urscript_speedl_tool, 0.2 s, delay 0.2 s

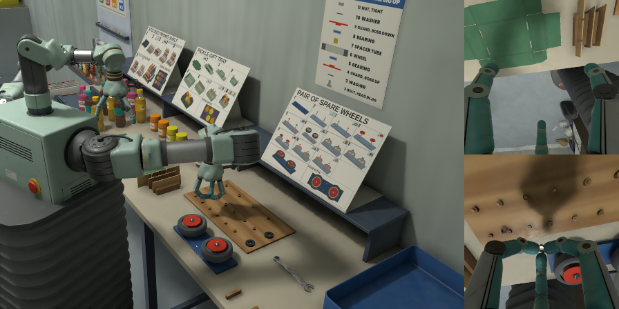R -43 853 1311, 0 100 0, -12 0 -99, 9, tips 0 -13 132, 11 6 132, -11 6 132. L -421 673 1599, 0 100 0, 84 0 -54, 142, tips 0 82 147, 71 -41 147, -71 -41 147. Base. Camera 923, 2 46 89, 100 -4 0

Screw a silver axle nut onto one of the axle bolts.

speedl(in_tool([-0.060, 0.052, 0.003, 0.00, 0.00, -1.92]), a=5) # right
rq_move(255) # right
set_thumb([0.000, 0.000, 0.000]) # right
set_index([0.000, 0.000, 0.000]) # right
set_middle([0.000, 0.000, 0.000]) # right
speedl(in_tool([0.000, 0.000, 0.000, 0.00, 0.00, 0.00]), a=5) # left
rq_move(0) # left
set_thumb([0.000, 0.000, 0.000]) # left
set_index([0.000, 0.000, 0.000]) # left
set_middle([0.000, 0.000, 0.000]) # left
set_base([0.000, 0.000, 0.00])
